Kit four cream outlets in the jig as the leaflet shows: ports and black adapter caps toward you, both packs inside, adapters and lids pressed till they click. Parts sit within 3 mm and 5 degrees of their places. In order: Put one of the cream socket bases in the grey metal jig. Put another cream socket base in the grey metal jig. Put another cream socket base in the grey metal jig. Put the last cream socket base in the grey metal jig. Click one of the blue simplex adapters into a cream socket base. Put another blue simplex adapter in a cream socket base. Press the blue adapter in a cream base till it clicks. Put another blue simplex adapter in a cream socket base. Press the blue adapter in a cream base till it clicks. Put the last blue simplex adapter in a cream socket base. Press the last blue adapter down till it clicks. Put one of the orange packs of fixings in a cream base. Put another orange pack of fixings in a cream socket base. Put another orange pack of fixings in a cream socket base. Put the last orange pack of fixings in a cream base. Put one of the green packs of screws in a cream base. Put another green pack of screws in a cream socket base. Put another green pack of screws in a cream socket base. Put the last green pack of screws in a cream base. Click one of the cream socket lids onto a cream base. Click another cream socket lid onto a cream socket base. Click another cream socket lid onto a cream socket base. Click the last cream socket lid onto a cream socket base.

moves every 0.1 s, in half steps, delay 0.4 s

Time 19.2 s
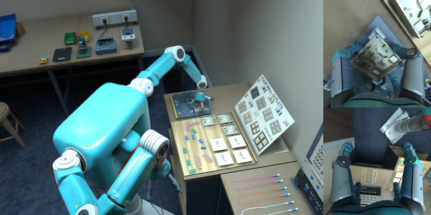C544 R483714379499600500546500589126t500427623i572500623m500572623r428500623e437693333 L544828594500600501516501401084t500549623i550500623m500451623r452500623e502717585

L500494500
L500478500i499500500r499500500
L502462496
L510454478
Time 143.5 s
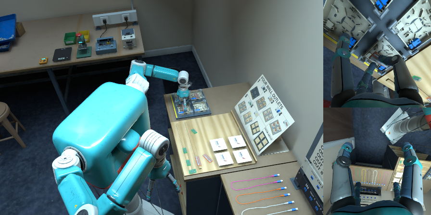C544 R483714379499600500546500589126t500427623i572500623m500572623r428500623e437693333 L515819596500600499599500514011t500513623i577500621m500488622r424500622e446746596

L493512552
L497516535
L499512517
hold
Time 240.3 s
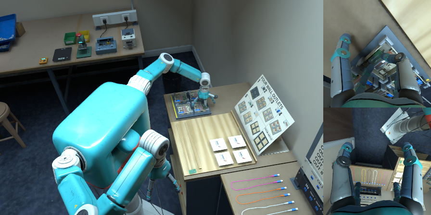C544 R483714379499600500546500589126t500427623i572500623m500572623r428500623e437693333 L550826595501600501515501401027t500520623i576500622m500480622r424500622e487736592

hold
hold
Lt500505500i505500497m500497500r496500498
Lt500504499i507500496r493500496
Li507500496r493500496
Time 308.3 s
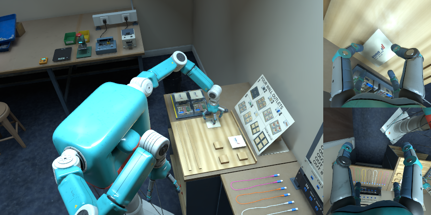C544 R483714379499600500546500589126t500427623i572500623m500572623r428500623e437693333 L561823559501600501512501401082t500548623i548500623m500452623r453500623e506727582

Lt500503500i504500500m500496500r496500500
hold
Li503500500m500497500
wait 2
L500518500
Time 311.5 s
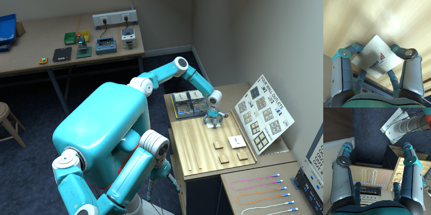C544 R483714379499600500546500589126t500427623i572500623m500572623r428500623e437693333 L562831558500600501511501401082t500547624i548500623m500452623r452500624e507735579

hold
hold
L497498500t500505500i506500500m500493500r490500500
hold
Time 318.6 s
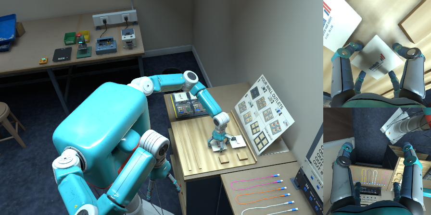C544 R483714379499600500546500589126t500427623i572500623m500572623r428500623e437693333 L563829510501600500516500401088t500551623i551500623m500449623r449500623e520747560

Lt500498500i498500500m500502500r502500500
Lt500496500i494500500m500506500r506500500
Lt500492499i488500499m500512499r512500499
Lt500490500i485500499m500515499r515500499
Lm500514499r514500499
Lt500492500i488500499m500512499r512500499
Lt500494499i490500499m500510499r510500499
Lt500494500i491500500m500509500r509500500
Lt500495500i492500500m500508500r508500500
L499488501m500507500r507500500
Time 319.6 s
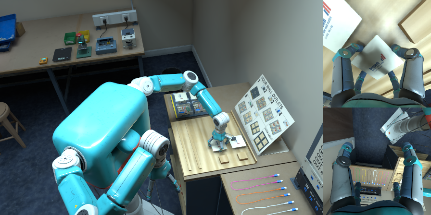C544 R483714379499600500546500589126t500427623i572500623m500572623r428500623e437693333 L563829510501600500516500401082t500548623i548500623m500453623r452500623e520747560

L500470503m500508500r508500500
L496458517t500493499i489500499m500510499r511500499
L490456539m500511499
L483466564t500492499i488500499r512500499
L479478584t500493499i489500499m500510499r510500499
L477490597t500494500i491500500m500509500r509500500
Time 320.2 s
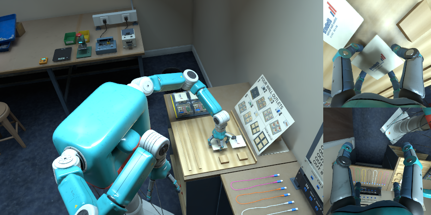C544 R483714379499600500546500589126t500427623i572500623m500572623r428500623e437693333 L563824511501600500516500401082t500548623i548500623m500453623r452500623e520744563

L477496599t500495500i492500500m500508500r508500500
L477496599t500496500i493500500m500507500r506500500
L477496599r507500500
L476498598t500494500i491500499m500509499r509500499
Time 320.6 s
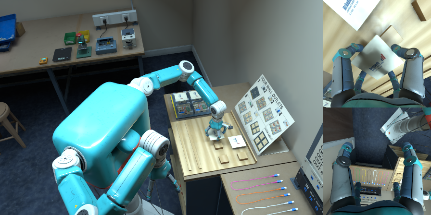C544 R483714379499600500546500589126t500427623i572500623m500572623r428500623e437693333 L559819528501600500516500401082t500548623i548500623m500453623r452500623e513734574

L475498601i490500499m500510499r510500499
L477498599t500493500
L477498599
L477498599m500509499
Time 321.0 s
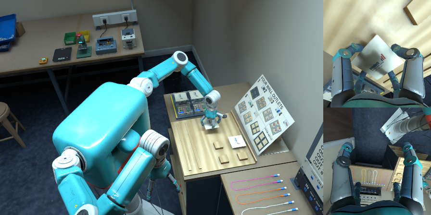C544 R483714379499600500546500589126t500427623i572500623m500572623r428500623e437693333 L555819547501600500516500401082t500548623i548500623m500453623r452500623e507726581

L475496601
L477498594500502500500
L481500583
L483504567t500495500i492500500m500508500r508500500
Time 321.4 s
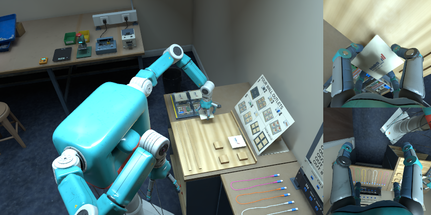C544 R483714379499600500546500589126t500427623i572500623m500572623r428500623e437693333 L550819569501600500516500401082t500548623i548500623m500453623r452500623e501717586

L488510549
L493510531
L497504514t500493499i490500499m500510499r510500499
Li488500499m500511499r511500499
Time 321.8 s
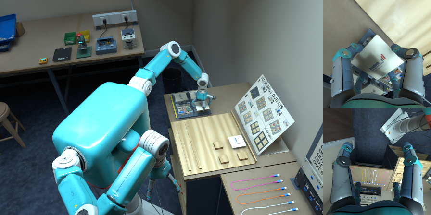C544 R483714379499600500546500589126t500427623i572500623m500572623r428500623e437693333 L545819590501600500515500401082t500548623i548500623m500453623r452500623e496712588

Lt500492499
Lt500493499i489500499m500510499r510500499
L497504500t500495500i491500500m500508500r508500500
L497514500i493500500m500507500r507500500
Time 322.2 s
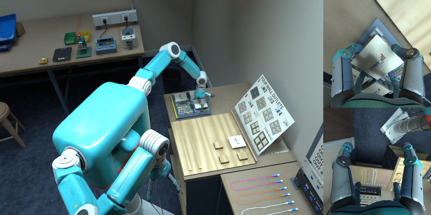C544 R483714379499600500546500589126t500427623i572500623m500572623r428500623e437693333 L545821594501600500515500401082t500548623i547500623m500453623r453500623e496714588

L499518501t500496500m500506500r506500500
L500514500t500495500m500507500r508500500
L500510500t500494500i491500499m500509499r509500499
L500508500i490500499m500510499r510500499e507506496
L500508500t500493500
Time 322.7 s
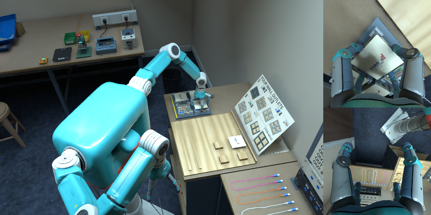C544 R483714379499600500546500589126t500427623i572500623m500572623r428500623e437693333 L544823594501600500514500401082t500548623i548500623m500452623r452500623e496715588

L499508501
Lt500494500m500509500r509500500
L497502500
Lt500495500i492500500m500507500r508500500
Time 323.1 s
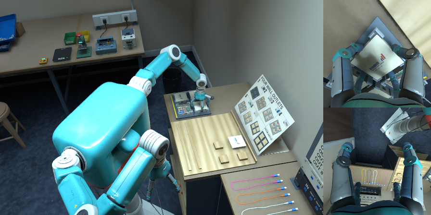C544 R483714379499600500546500589126t500427623i572500623m500572623r428500623e437693333 L545826594501600500515500401082t500548623i548500623m500453623r453500623e497718588

hold
Lm500508500
Lt500497500i496500500m500504500r504500500
L497500500t500499500i499500500m500501500r500500501
L497496500t500502500i501500500m500499500r498500500
L499492501t500503500i503500500m500497500r497500500
L499484501
L497476500
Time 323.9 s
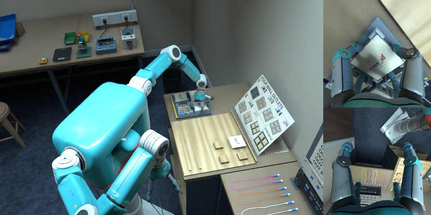C544 R483714379499600500546500589126t500427623i572500623m500572623r428500623e437693333 L545827594501600500515500401082t500548623i548500623m500452623r452500623e497719588

L510476491
L531486477m500499500
L538496473
L529504479
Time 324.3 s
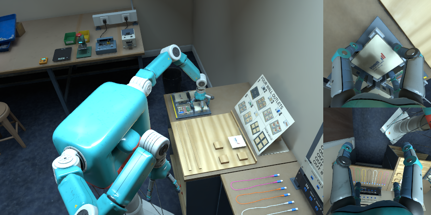C544 R483714379499600500546500589126t500427623i572500623m500572623r428500623e437693333 L544825594501600500515500401087t500551623i550500623m500450623r450500623e497717588

L516508488
L506512495
L500514500
L497518500499500499500
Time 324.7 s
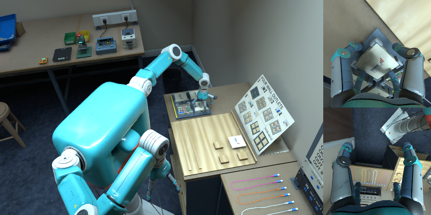C544 R483714379499600500546500589126t500427623i572500623m500572623r428500623e437693333 L550823589501600500515500401089t500551623i551500623m500449623r449500623e499719587

L497522500
hold
L497520500
Lm500499501
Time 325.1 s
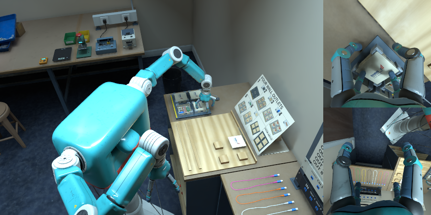C544 R483714379499600500546500589126t500427623i572500623m500572623r428500623e437693333 L552824588501600501515501401089t500551623i551500623m500449623r449500623e500721586

hold
hold
L497502500
L499486496
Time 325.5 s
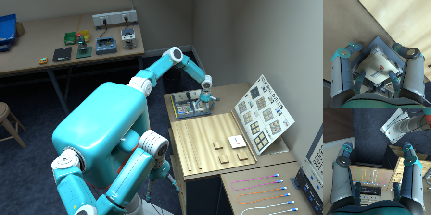C544 R483714379499600500546500589126t500427623i572500623m500572623r428500623e437693333 L552824588500600501515501401089t500551623i551500623m500449622r448500622e500722586

L508472479m500499501r501500501
L519464458
L533476435m500501500r500500499
L543492420r500500499
L547498414
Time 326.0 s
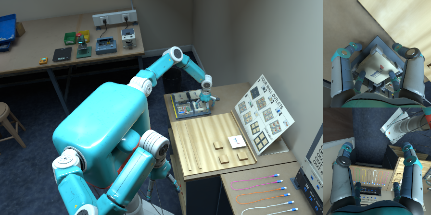C544 R484714379499600500546500589126t500427623i572500623m500572623r428500623e437693333 L552823587500600500515500401090t500551623i551500623m500448623r449500623e500719586

L547496414500498500500
L547496412
L547498412
L545498413
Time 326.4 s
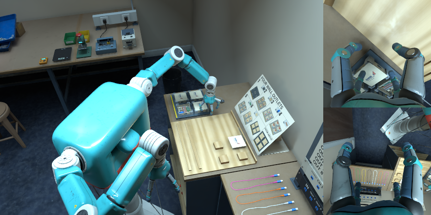C544 R483714379499600500546500589126t500427623i572500623m500572623r428500623e437693333 L560819572501600500515500401089t500551623i551500623m500449624r449500623e504722583

L545498413501500499500
L545498413
L544498414
L545498413500500500500
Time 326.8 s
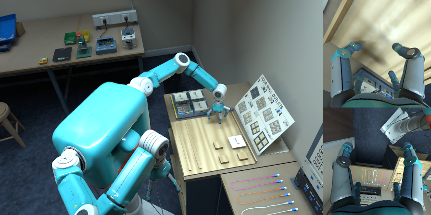C544 R483714379499600500546500589126t500427623i572500623m500572623r428500623e437693333 L571819553501600500516500401089t500551623i551500623m500449624r449500623e513731575

L545498413
L540498423
L534500434
L526502449
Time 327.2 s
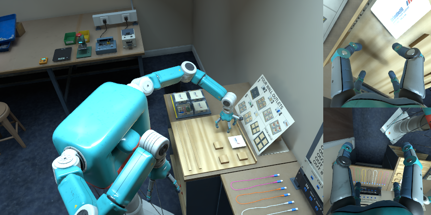C544 R483714379499600500546500589126t500427623i572500623m500572623r428500623e437693333 L579819536501600500516500401089t500551623i551500623m500449624r449500623e520737566

L519504464
L509502481
hold
hold
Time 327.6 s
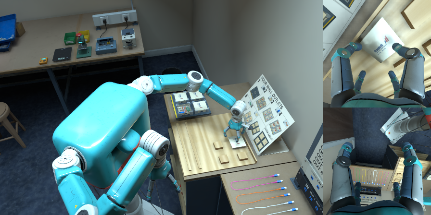C544 R483714379499600500546500589126t500427623i572500623m500572623r428500623e437693333 L589820517501600500516500401089t500551623i551500623m500449624r449500623e529743548

hold
L497514503500498500500t500501500i502500500m500498500r498500501
L497528503
L497526503r499500500
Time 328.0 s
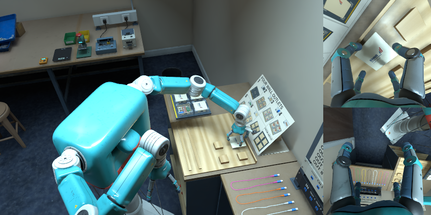C544 R483714379499600500546500589126t500427623i572500623m500572623r428500623e437693333 L591821514501600501516500401089t500551623i551500623m500449624r449500623e530744544

L497516503t500501500
L496510501
L494506500
L494506500
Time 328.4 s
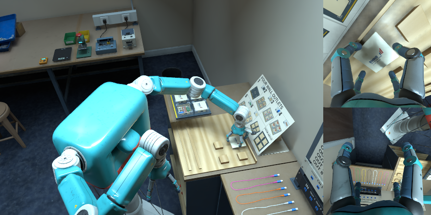C544 R483714379499600500546500589126t500427623i572500623m500572623r428500623e437693333 L591824514501600501517500401090t500552623i552500623m500448624r447500623e529745543

L496506501
L496504501
L497504500
L497502500
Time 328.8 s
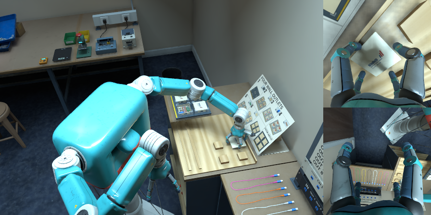C544 R483714379499600500546500589126t500427623i572500623m500572623r428500623e437693333 L591827514501600501517500401092t500553623i552500623m500447624r448500623e529747542

hold
hold
Li501500500
hold
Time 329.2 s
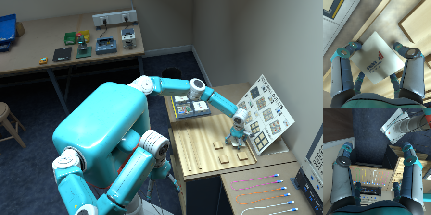C544 R483714379499600500546500589126t500427623i572500623m500572623r428500623e437693333 L590829514501600501517501401092t500553623i552500623m500447624r448500623e529748542

L500494500
L499490501
L497488500
L497488500
L499488501
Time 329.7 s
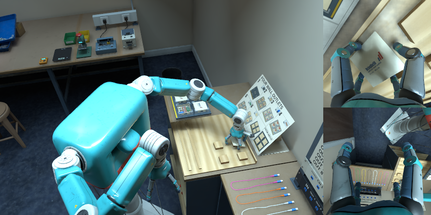C544 R483714379499600500546500589126t500427623i572500623m500572623r428500623e437693333 L590829514501600501517501401092t500553623i552500623m500447624r448500623e529748542

L499488501
L501488501
L506490500
hold
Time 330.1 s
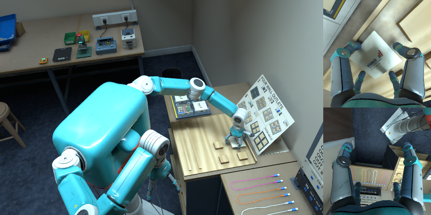C544 R483714379499600500546500589126t500427623i572500623m500572623r428500623e437693333 L590827514501600501517501401092t500553623i553500623m500447624r448500623e529747543

L500496500
hold
hold
Li505500500r499500500
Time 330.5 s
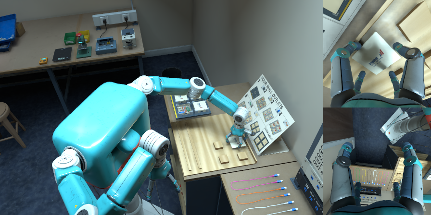C544 R483714379499600500546500589126t500427623i572500623m500572623r428500623e437693333 L591825514501600501517500401092t500553623i553500623m500447624r448500623e529746543

Li506500499
hold
Li504500500
hold
Li502500500
Li503500500
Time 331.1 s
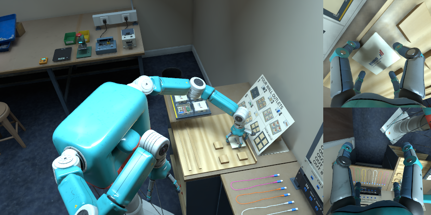C544 R483714379499600500546500589126t500427623i572500623m500572623r428500623e437693333 L591825514501600501517500401092t500553623i557500623m500447624r447500623e529746543

hold
hold
Li502500500
Li502500500
Li502500500
Li498500502
Li502500500
Li503500499
Li505500499
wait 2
Li503500500
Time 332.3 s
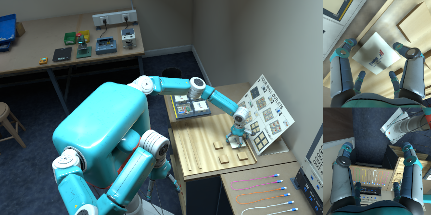C544 R483714379499600500546500589126t500427623i572500623m500572623r428500623e437693333 L591825514501600501517500401092t500553623i564500624m500447624r447500623e529746543

Li503500499
Li503500499
Li503500499
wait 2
Li502500500
hold
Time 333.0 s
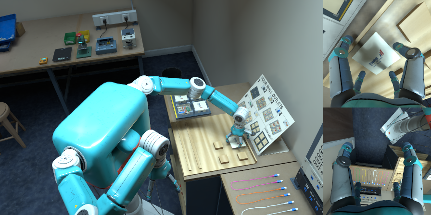C544 R483714379499600500546500589126t500427623i572500623m500572623r428500623e437693333 L591825514501600501517500401092t500553623i575500622m500447624r447500623e529746543

Li502500499
Lt500499500i503500499
hold
hold
Li502500499
Li502500499
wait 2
L501504501
L504512502
L504514502
L501512501
L499506501
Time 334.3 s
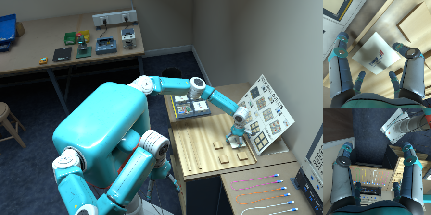C544 R483714379499600500546500589126t500427623i572500623m500572623r428500623e437693333 L591825514501600501517500401091t500552623i580500620m500447624r447500623e529746543

hold
L499498501
hold
Lt500496500m500504500
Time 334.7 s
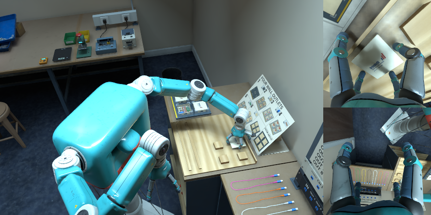C544 R483714379499600500546500589126t500427623i572500623m500572623r428500623e437693333 L592829514501600501517500401091t500552623i580500620m500447624r447500623e529748540

hold
Lt500496500
Lt500497499m500502499
Lm500502499
Lm500503499
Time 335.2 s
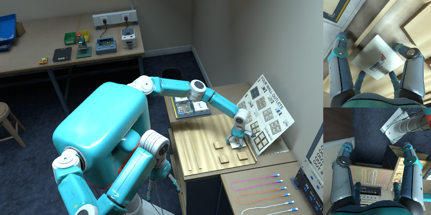C544 R483714379499600500546500589126t500427623i572500623m500572623r428500623e437693333 L592829514501600501517500401088t500550623i580500620m500449624r447500623e529748540

Lt500496499m500505500
Lt500495499
Lt500494500
Lt500492500
Lt500491500
